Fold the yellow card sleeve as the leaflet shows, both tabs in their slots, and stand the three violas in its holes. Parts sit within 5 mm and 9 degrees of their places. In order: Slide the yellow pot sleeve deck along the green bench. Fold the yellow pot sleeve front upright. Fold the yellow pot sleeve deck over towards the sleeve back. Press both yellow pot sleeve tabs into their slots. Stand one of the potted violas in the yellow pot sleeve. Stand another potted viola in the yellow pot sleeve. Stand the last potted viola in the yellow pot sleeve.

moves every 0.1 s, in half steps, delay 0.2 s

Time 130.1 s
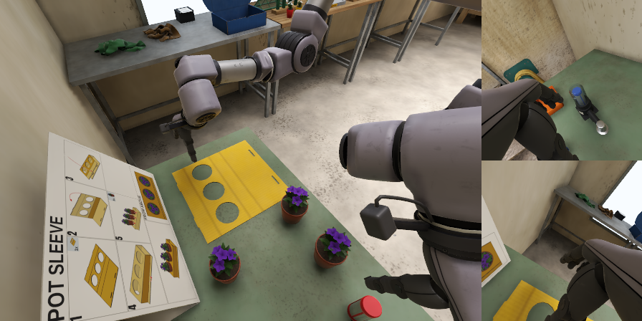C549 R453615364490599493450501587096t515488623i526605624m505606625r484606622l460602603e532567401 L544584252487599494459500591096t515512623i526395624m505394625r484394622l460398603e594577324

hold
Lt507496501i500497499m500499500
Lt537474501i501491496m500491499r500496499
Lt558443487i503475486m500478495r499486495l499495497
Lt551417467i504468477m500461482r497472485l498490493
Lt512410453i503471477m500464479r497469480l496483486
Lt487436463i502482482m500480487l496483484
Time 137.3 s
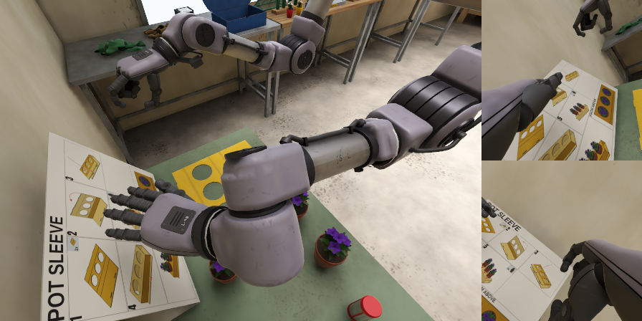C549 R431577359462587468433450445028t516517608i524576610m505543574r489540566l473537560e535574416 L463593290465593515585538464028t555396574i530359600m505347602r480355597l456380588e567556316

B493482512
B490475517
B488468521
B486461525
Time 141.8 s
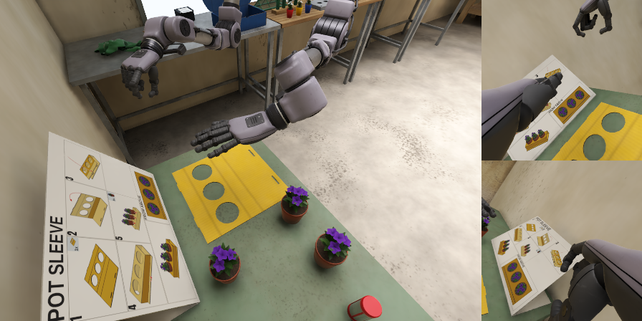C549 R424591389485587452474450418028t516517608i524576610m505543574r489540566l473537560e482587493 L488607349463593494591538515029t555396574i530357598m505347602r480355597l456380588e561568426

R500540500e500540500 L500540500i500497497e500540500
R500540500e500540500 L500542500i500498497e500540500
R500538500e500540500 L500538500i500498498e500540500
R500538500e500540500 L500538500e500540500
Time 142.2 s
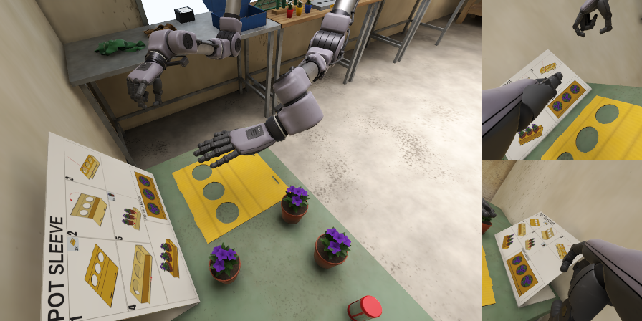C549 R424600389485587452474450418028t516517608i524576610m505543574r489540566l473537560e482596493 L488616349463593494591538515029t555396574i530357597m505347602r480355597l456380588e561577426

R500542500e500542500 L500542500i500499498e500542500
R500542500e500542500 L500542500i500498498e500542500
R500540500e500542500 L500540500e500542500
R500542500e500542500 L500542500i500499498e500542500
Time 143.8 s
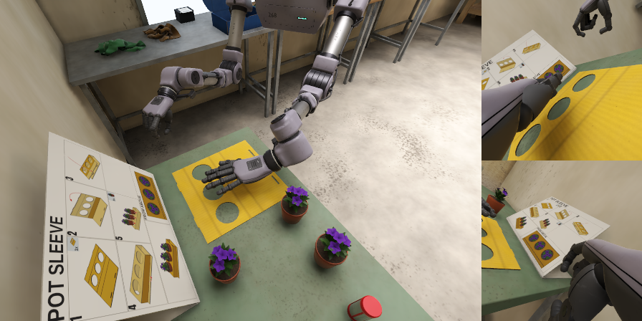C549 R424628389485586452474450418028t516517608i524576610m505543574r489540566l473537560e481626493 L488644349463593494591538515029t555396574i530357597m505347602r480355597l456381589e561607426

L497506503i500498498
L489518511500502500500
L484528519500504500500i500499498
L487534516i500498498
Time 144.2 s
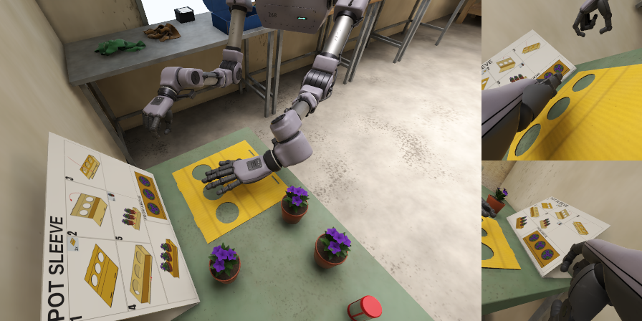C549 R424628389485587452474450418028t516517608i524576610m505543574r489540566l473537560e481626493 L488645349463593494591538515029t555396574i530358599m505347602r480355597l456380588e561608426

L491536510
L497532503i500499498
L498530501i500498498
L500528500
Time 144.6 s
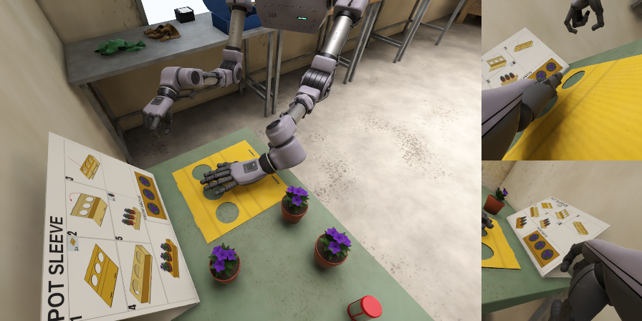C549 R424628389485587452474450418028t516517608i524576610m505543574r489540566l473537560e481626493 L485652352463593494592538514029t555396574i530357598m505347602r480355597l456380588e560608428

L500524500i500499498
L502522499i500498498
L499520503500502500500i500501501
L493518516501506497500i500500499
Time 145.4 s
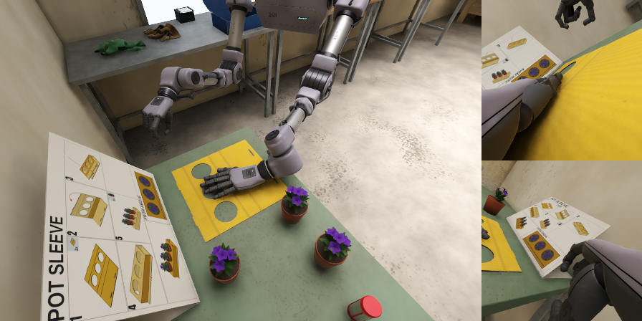C549 R424628388485586452474450418028t516517608i524576610m505543574r489540566l473537560e481626493 L483659354461592495591540510031t555396574i530355595m505344599r480355597l456379587e559606426

R500506504 L480512540502518495500i500502502m500504505r500500499l500498496
R494522513 L479512539500518494500i500502500m500504504l500498496
R490536523500502500500 L480512540500516494500i500503502m500503504r500501500l500500499
R489538526 L483514537501514493500t499500500i500502501m500505505r500500501
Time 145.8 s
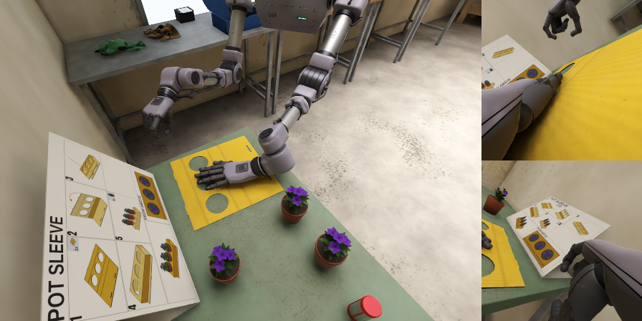C549 R423629389485586452474450418028t516517608i524576610m505543574r489540566l473537560e481626493 L478659361460592500592540499031t555396574i531355595m505344599r480355597l456379587e556605427

R493532520500502500500 L487516531501512493500i500502500m500506507r500501501
R496518510 L493514520500508494500t499499500m500505506l500499498
Li500502501m500507508r500501501l500498498
Li500503503m500508508r500501502l500498497
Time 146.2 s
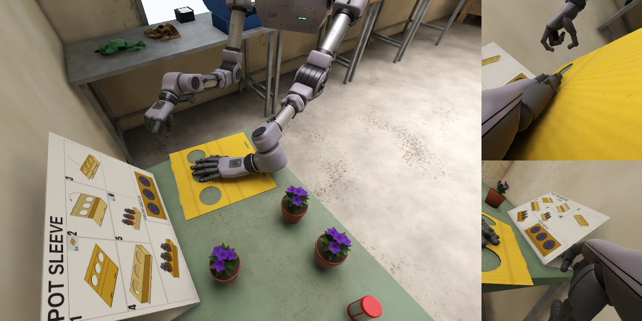C549 R421636393484586452473450418028t516517608i524576610m505543574r489540566l473537560e481629498 L474659367460592504591540491031t554396574i531355593m505344599r480354597l456379587e554603427

Lt502501500i500503504m500507508l500498497
L501514508t502501501i500503505m500509509l499498496
Lm500508509r500501501l500499498
R501502504 Lt502501501i499503505m500509510r500501500l500498497
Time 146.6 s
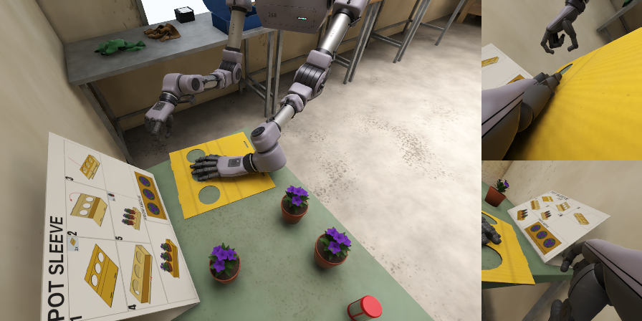C549 R421636393484586452472450418028t516517608i524576610m505543574r489540566l473537560e481629499 L473659368460592504591540490030t554395574i530356593m505344599r480355597l456379587e553603427

Lt503501500
Li499504505m500509510r500501501l500499498
Lt503501500m500510510r500502502l500501500
L504516509t503501500i499504505r500501501l500501501
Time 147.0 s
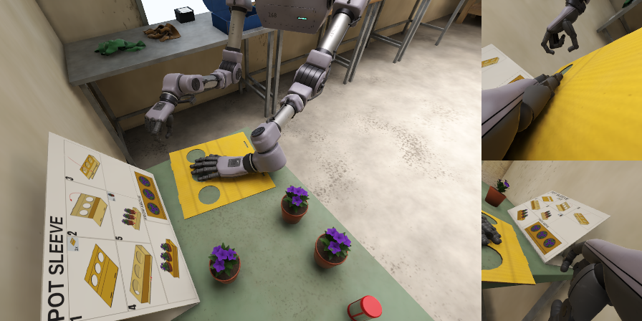C549 R421637393484586452472450418028t516517608i524576610m505543574r489540566l473537560e481629499 L473659368460591504591541490031t555396575i530356595m505345600r480355597l456379587e553603427

L504516509m500510511r500501502l500498498
L502502510t500500499i499504505m500510510r500501502
L497482510i499504506r500501501l499497496
L497464508t498499500m500509509r500500499l499498497
L499452503i500499499m500507506r500498498
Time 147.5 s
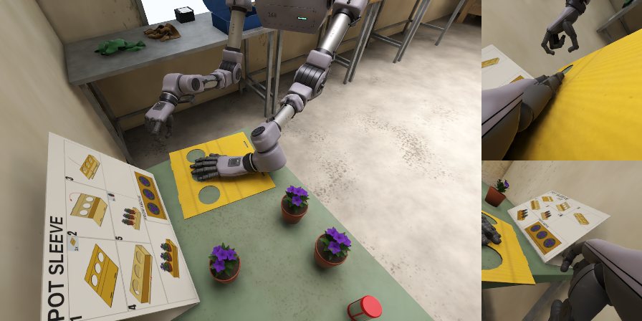C549 R421637393484586452472450418028t516517608i524576610m505543574r489540566l473537560e481629499 L473658368460591504591540490030t558397574i530357597m505347602r480356599l456379587e553604428

L503462492501498497500i500498497m500498498l500499498
L508488482501496497500i500496495m500493493l499498497
L510514481499496498500t501500500i500497496m500491492
L506526489
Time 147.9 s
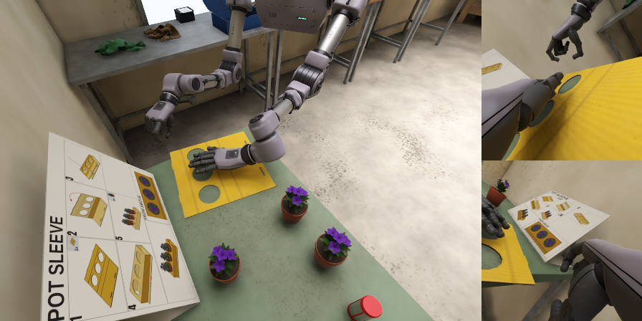C549 R421637394484586452472450418028t516517608i524576610m505543574r489540566l473537560e481629499 L473650368462593504592538490023t556396574i530360602m505356611r480355597l456379587e553605430

L503530497i500497497m500497497
L501528497t497499500
R500500500 L500524500
L500520500t499500500
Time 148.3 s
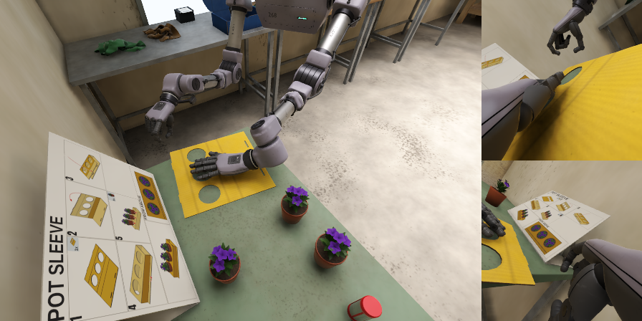C549 R421637394484586452472450418028t516517608i524576610m505543574r489540566l473537560e481629499 L474655365463593503592537492028t557397574i530360601m505347602r480355597l456379587e553603427

L500522500i500499499
L501526502i500500499
R499504498500498500500 L502526510i500501501r500499499l500499499
R499508496500496500500 L504524522t499499500i500502501m500503504r500499499
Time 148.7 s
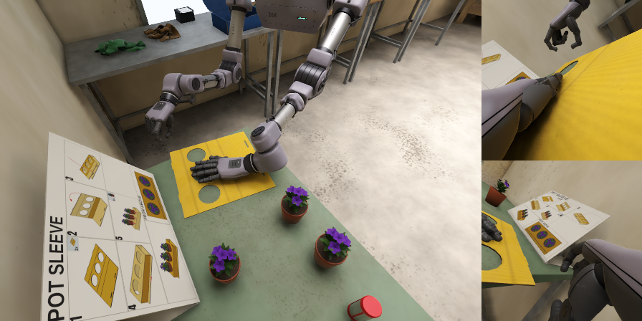C549 R421637394484586452472450418028t516517608i524576610m505543574r489540566l473537560e481629499 L474659365462592503592538491031t555396574i531355595m505344599r480355597l456378586e553600425

R497508497500496500500 L506524526i500502503m500504504
R501504502 L506524521501500493500i500503503m500504505l501502502
Lt502501500m500505506l501503502
Li500503502l501502501
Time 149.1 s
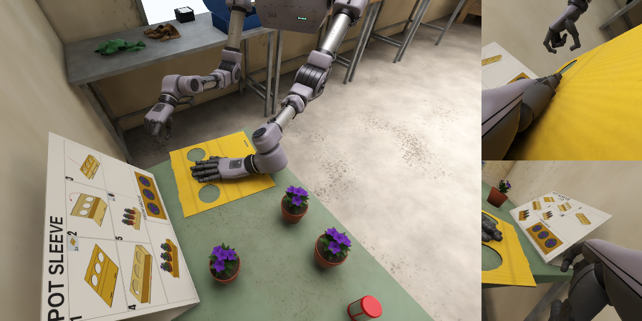C549 R421638392485586452474450418028t516517608i524576610m505543574r489540566l473537560e480629499 L474659366460591503591540492031t554395574i531354594m505343598r480353596l455377584e554604427

Li499505505m500507508
Lt503502501i499504504l501503503
Lm500508509r500502502l501504504
R503504507 Lt503501501i499504504m500509510r500501500
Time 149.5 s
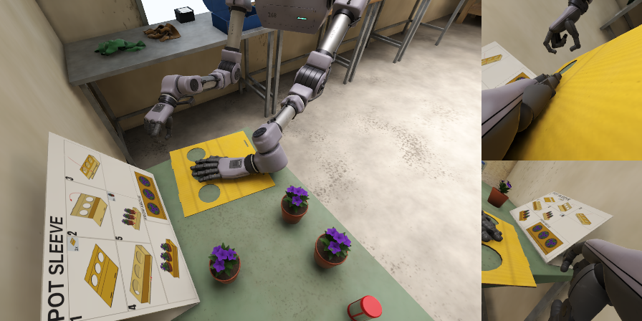C549 R421638392485586452474449418028t516517608i524576610m505543574r489540566l473537560e480629499 L474660366459591503591541493031t553395574i531354593m505343598r480353595l455377583e554604428

Lt504501500i499505505m500509510
Lt504501500m500509510r500501501
Li499506506m500510510
Lt504502500i499506507m500510511
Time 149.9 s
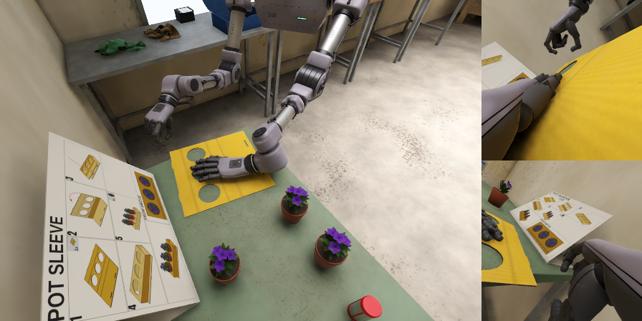C549 R421638392485586452474449418028t516517608i524576610m505543574r489540566l473537560e480629499 L474659366459591503591541493031t554396575i531355594m505344599r480354596l456378584e554604428

R504508500 Lt505502500i499506507m500511511
R509526494 Lt504502500i499506508l500502503
R512542487498500501500 Lm500511512r500501501
R516548481496500501500 Li499507508l501502503
R517542474496500501500 Li499507508m500511512
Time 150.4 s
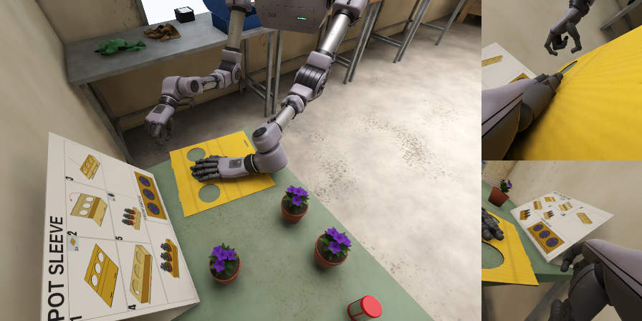C549 R421640391485586452474449418028t516517608i524576610m505543574r489540566l473537560e480629499 L474659366459591503591541493031t556396574i530356595m505345600r480355597l456379585e554605428

R518526469 Lt502501500i499507508m500512512
R519510467 Ll501502503
R518502465 Lt504501500i499508509
R516498470504500499500 Lm500512512
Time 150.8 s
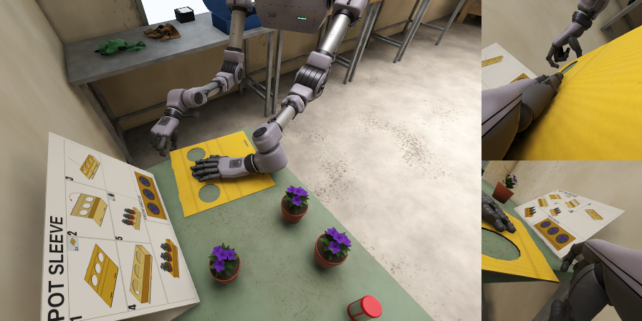C549 R424648385485585450475447419028t516517608i524576610m505543574r489540566l473537560e483628495 L474659366458591503591542493031t556397574i530356596m505345601r480355597l456379586e554605428

R509494484512500497500 Ll500501501
R505490496517500495500 Lt499500500l500500501
R502488499521502494500 Li499508509m500512512
R503490501525504492500 Lt498499500m500513512
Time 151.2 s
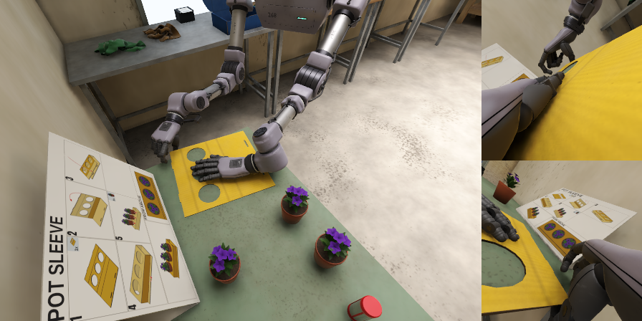C549 R427647378485587453474451417028t516517608i524576610m505543574r489540566l473537560e484624488 L474659366458591503590542493031t559397574i530356596m505346601r480356598l456379586e554605428

R501486502527504491500 Lt500499500l500499500
R501484502527504491500 Li499507508m500513513l500501501
R503480501527504491500 Lt498499500
R506478500527500491500 Lm500514514l500500501
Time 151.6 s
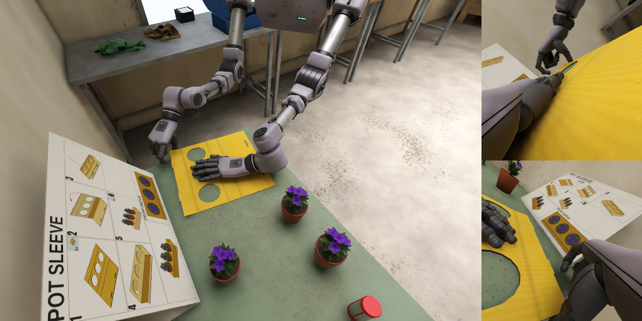C549 R427646378490595469470468410029t515516609i524576610m505543574r489540566l473537560e483619482 L474659367458591503590542493031t558397574i530356596m505346601r480356598l456378586e555605428

R511480500527492491500 Ll500501502
R515480500525484492500 Li499509510m500516516l500501500
R520482501519476494500 Lt501500500m500517517
R522482500516470496500t503501498 Li499510510m500518518
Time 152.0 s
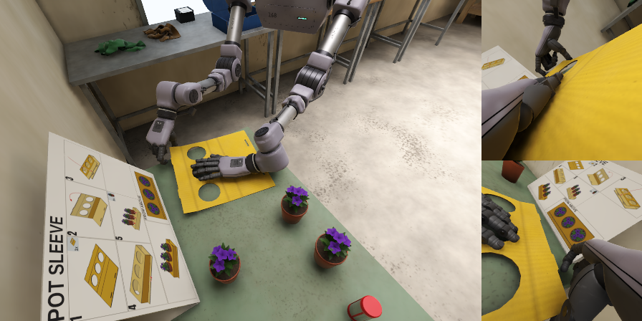C549 R428644379496599487470486406029t514516609i524576610m505543574r489540566l473537560e480613475 L474658367456590502590544492032t556396574i531354594m505344598r480356598l455377584e555606428

R522484500512468497500t504501498 Lm500519518
R522484500508466499500t505501498 Lm500520519
R522484502506464500500t505499499 Lt499500500i498513512
R526486500506462500500t502502500i500497500r500500499l500500499 Li498512511m500521519
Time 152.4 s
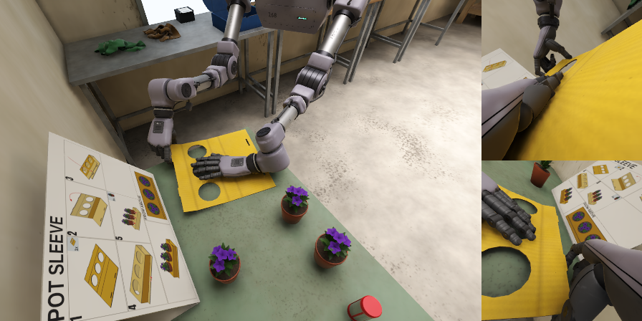C549 R432643380499600497491497401029t513516609i524577610m505543574r489540566l473537560e476609472 L474658367455589502589546491032t557396574i531354594m505344598r480356598l456378585e556606428

R526490500504466500500t500505500i499494499m500500497r500500497l500500497 Li498512511
R524490501504470499500t501507499i500493498 Li499509509m500519516l500500498
R525498507504478499500t501505499i500496498m500500497r500500497 Lm500518515l500499497
R518502508502486499500t500499499i500501500m500500499r500500499 Ll500498496
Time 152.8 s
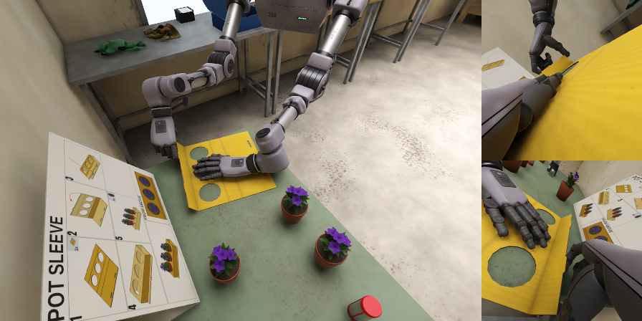C549 R435641380499600499516499401028t515516609i523575610m505543574r489540565l473537559e474606470 L474659367455589503589545491028t556396574i530359598m505348603r480356598l456379588e556606428

R496504500502494499500t500496500i501505502m500500503r500500503l500500502 Ll499497494
R473502491502500499500i500506502 Li499508509m500517515l499496493
R461498483t500494503i501509504 Ll499497496
R461492477t500493507i501511508 L503518507m500516515l500499498
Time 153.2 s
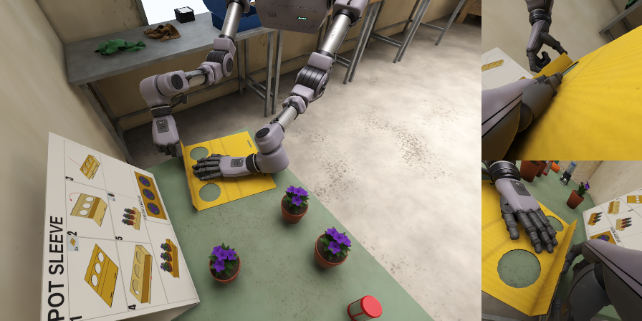C549 R436640380500600500526500403024t516519608i523573609m505543571r489540563l473537557e472604469 L474659367456590503589544491028t556396574i530358598m505349604r480356598l456379587e555605428

R466486475t499490512i501512512 L497494508m500516514
R478484478t499491512i500509511 L492472507m500514513
R491492488t500494508i500502507 L493460505i499504504m500514512
L508458510i500498498m500509507
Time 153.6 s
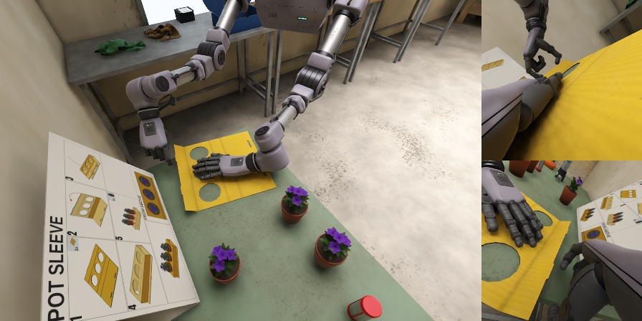C549 R428638375500600501525501403039t515511616i524587618m505543574r489540566l473537559e465592464 L474657367457590503590543491025t556396574i530361602m505352607r480356598l456379587e555606429

L540474529500494494500i501494494m500496497
R503502501t500499500i500499500 L566494551501490497500i501493493m500487489
L576502562502488499500i501494493m500486488
L572500555502490499500
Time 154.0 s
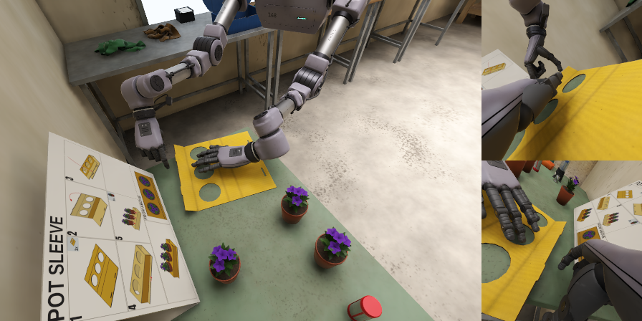C549 R427637373500600500525500403046t515505624i524589625m505543574r489540566l473537559e464589462 L477649370462592502592538493018t556396574i529363604m505364618r480356598l456379587e555612436

L552500539500494500500m500495494
L533500523499496498500m500496495
hold
L501500504
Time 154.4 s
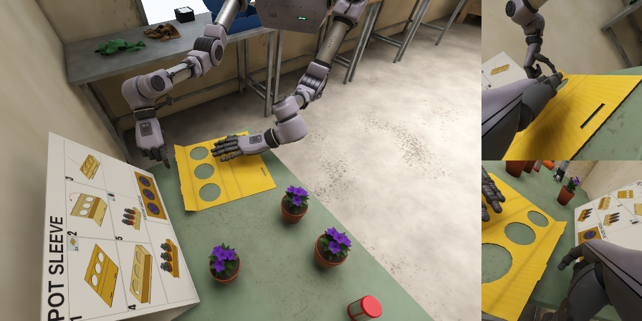C549 R427637374500600501525500403047t515504623i524589625m505543574r489540566l473537559e464589462 L492649382462592500592538501028t556396574i530357597m505350606r480356598l456379587e564625452

hold
hold
hold
hold
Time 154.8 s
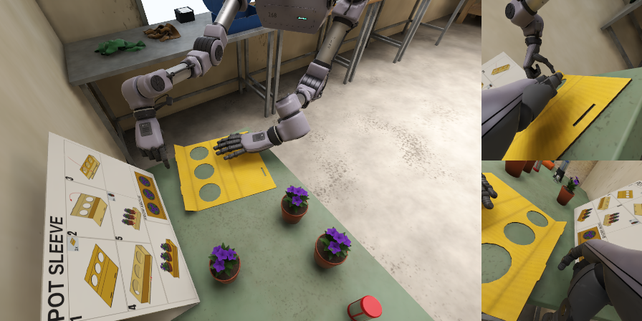C549 R427637374500600500525500403047t515504623i524589625m505543574r489540566l473537559e464589462 L494649383463593499593537501029t555396574i530357597m505347602r480356598l456379587e564626454

R499498498
R499498496
hold
hold
hold
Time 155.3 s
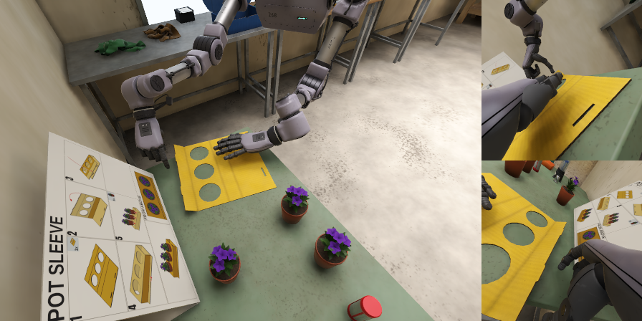C549 R427637373500600500525500403047t515504623i524589625m505543574r489540566l473537559e464588462 L494649383463593499593537501029t555396574i530357597m505347602r480356598l456379587e564626454

R507506506500502500500 L509512496500506500500
R515514511500506500500 L516524491500510500500
R521518515500506500500 L515528494501508502500
R519514514500506500500 L508530499
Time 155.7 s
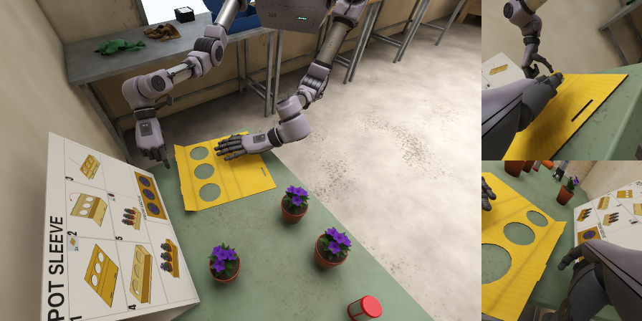C549 R428637374500600500524500403047t515504623i524589625m505543574r489540566l473537559e465589462 L495651383463593500593537499029t555396574i530357597m505347602r480356598l456379587e565626453

R507508508 L501532502500500500500
L498530501
R498500501 L497530499
R501500502 L502532499i500501502l500500499
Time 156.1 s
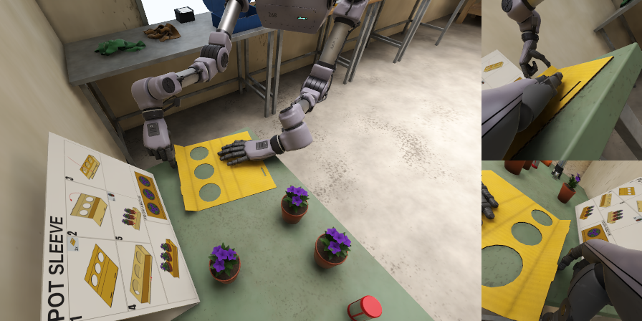C549 R431640376500600500520500402047t515504623i524589625m505543574r489540566l473537559e468597465 L496658382462593502593538497030t555396574i530357597m505346601r480356597l456379587e568627451

R509498505 L503528503i500501502m500503503l500500499
R515494505 Lt499500501m500504505
R517492506 Lt501500501i500503504l500500499
R520492507 Lt499500501r500503504l500500499
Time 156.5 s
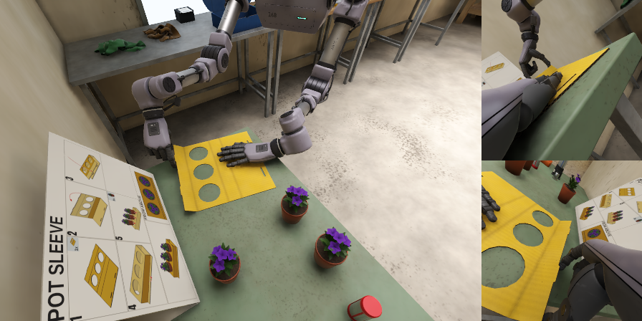C549 R432639377500600500521500402047t515504623i524589625m505543574r489540566l473537559e469598466 L495659382459591501591541496032t555396574i531354594m505344599r480353595l456378585e570627451

R523494508 Lt500500501m500505506l500500499
R523494510 Lt499500501r500504505l500500499
R525494509 Lm500506506l500500498
R525494509t502500501 Lt501501500i500503504m500506507l500500498
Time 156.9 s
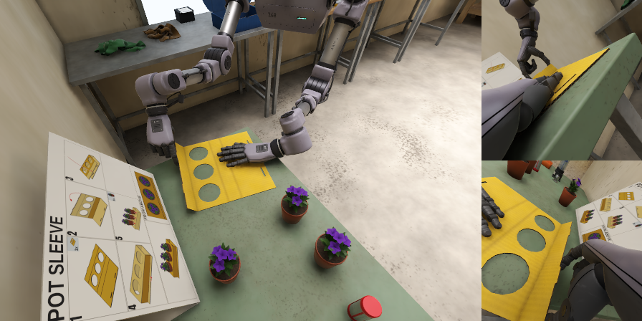C549 R435637377499600500520500402047t514504623i524589625m505543574r489540566l473537559e471601467 L495659382458591501591542496031t555396574i531355595m505345599r480354596l456378586e570628451

R525496507t503500501 Ll500500497
R525498509 Li500504504m500506507r500504505l500499496
R528500510 Lt500500501i499505505l500500498
R530504510t504500500 Lm500507508
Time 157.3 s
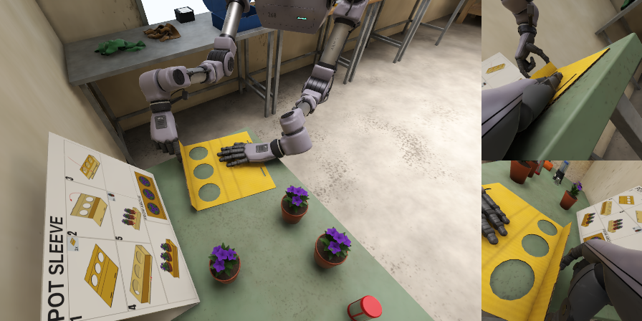C549 R438635379499600500520500402047t513504624i524589625m505543574r489540566l473537559e474603467 L495659382458591501591542495031t555396574i531355595m505345600r480354596l456378585e570628451

R530508510 Li499506506r500503503l500500502
R530510510 Lm500508508l500501503
R530514510 Li499506506m500507508
R530518510 Lm500508508r501505505l500501501
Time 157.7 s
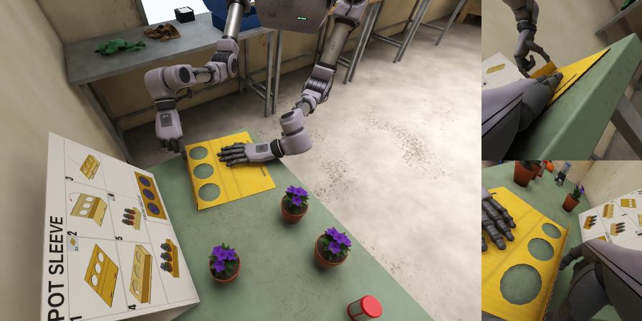C549 R442634380499600500520500402047t515504624i524589625m505543574r489540566l473537559e477606468 L495659382457590501590543496031t556396575i530356595m505345601r480354596l456377584e570628451

R530518510t504500500 Lt499500500i499506506
R530520510501498497500 Li499505506
R525524509 Lm500508508
R520526507 Lt499499499m500508509r501505506
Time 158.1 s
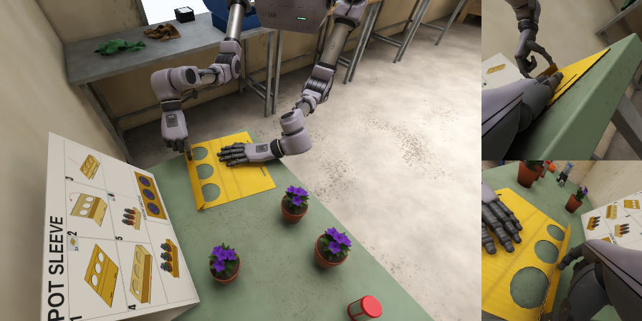C549 R446636381499600500520500402047t515504624i524589625m505543574r489540566l473537559e481608470 L495659382457590501590543495030t556396575i530356596m505346601r480355597l456378585e570628451

R516528507t504500500 Li499506507
R513530506 Lt498499500
R513530506 Lt499500500i499507508m500509510
R511526506 Ll500501501
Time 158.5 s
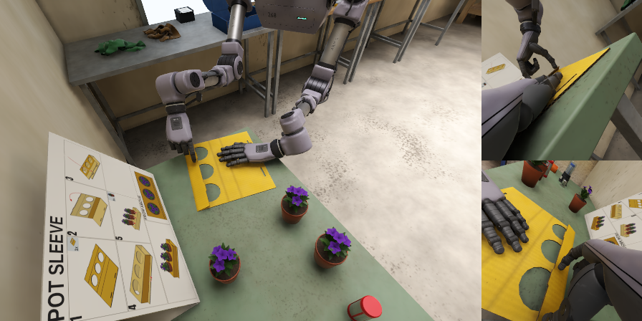C549 R448640382499600499520500402048t515503624i524588625m505543574r489540566l473537559e483610471 L495659382457590501590543495030t555396574i530356595m505345601r480355597l456378585e570628451

R507512506t502502500 Li499508508l500500501
R500496504i500502500 Lt499500500m500508509
R487480499 Lt501500501i499508508m500508508
R474474493t501502500 Lt502501501r501506506l500500499
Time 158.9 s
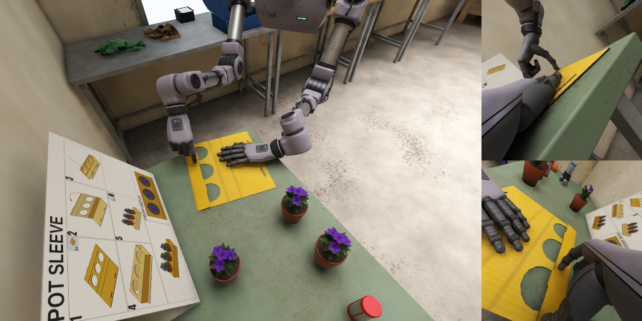C549 R448640382500600500520500402048t517503624i524588625m505543574r489540566l473537559e483610471 L495659382457590501590543495030t554396574i530356596m505346601r480355597l456378585e570628451

R461484490t500502500 Lt501500501i499508509m500508508
R459500488t499501500 Lt501500500m500510509
R461512490 Li499508509m500510509l500499499
R471518492t498499500 Lt499500500
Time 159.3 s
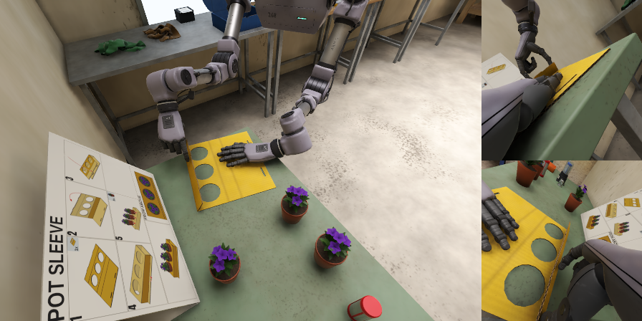C549 R442636379500600500521500402047t517505623i524589625m505543574r489540566l473537559e478606469 L495659382457590501590543496030t555396575i530356596m505346601r480355597l456379586e570628451

R486516497 Lt499500500l500499498
R498506501 Lt502501500m500509509l500498497
Lt502501500m500508509
Ll500499499
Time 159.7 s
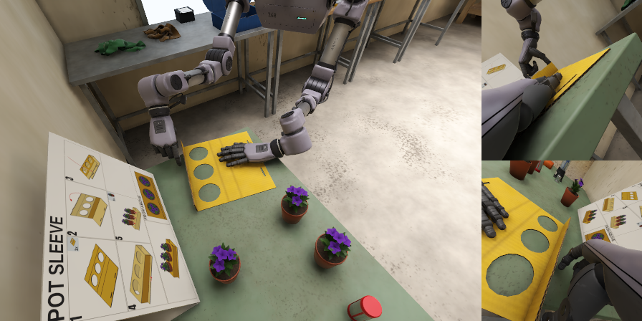C549 R436639378500600500521500402047t516504623i524589625m505543574r489540566l473537559e473602467 L495659382457590501590543496029t554396574i530356596m505347601r480355597l456378586e570628451

Lm500509510
Lt501500500i499508508m500510511l500499499
R503502503 Lt500499500l500498497
Lt501500500
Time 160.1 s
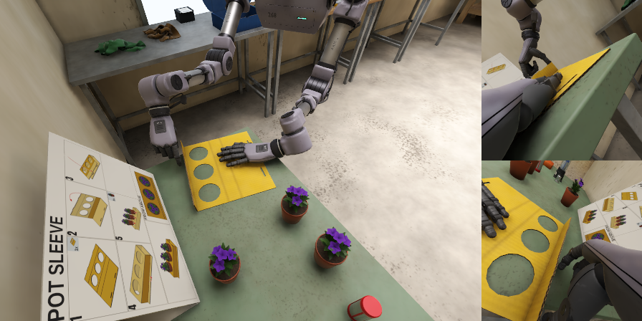C549 R436639378500600500521500402047t516504623i524589625m505543574r489540566l473537559e473602467 L495659382457590501590543496030t555396574i530356596m505346601r480355597l456378585e570627451

R503502503 Lt501500500i499509509m500510510
R503502503 Lt499500500m500509510r501505506l500499498
Lt500501500l500499499
Lt502501500m500509509
R505508502 Lm500510510
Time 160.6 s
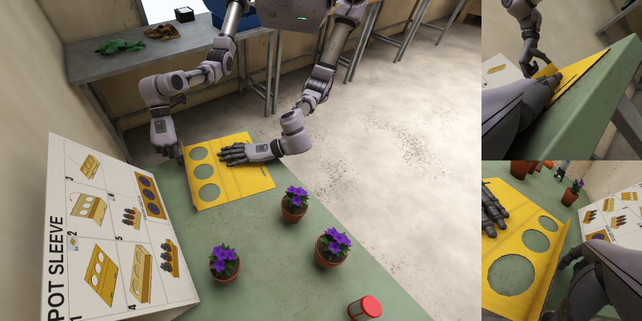C549 R437639378500600500521500402047t516504623i524589625m505543574r489540566l473537559e473603468 L495659382457590501590543496029t555396574i530356596m505346602r480355597l456378586e570628451

R510518504 Lt501500500m500509509l500498498
R516522507 Lm500509509
R516514507 Lt501500500m500510509
R513508506
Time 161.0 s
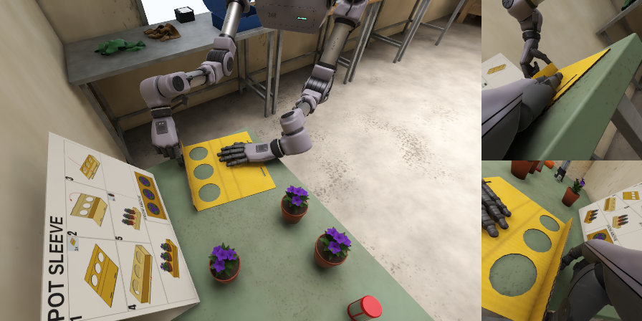C549 R437640378500600500521500402047t516504623i524589625m505543574r489540566l473537559e474604468 L495659382457590501590543496030t556396574i530357597m505346602r480355598l456377585e570628451

R513504506 Li499509509
R513504506 Lt501501500m500511510
R514504507i500499500 Lm500511511
R514504507 Lt501500500m500512511
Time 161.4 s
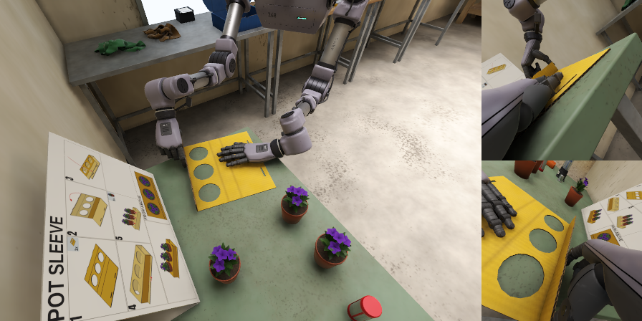C549 R440642379500600500521500402047t514504623i524589625m505543574r489540566l473537559e476606469 L495659382457590501590543496030t556396574i530357597m505347601r480355598l455377584e570628451

Li499509509
R512504504t502499501 Lm500512511r501505505
R512498504 Lt499500500m500512511
R513492506t503499500
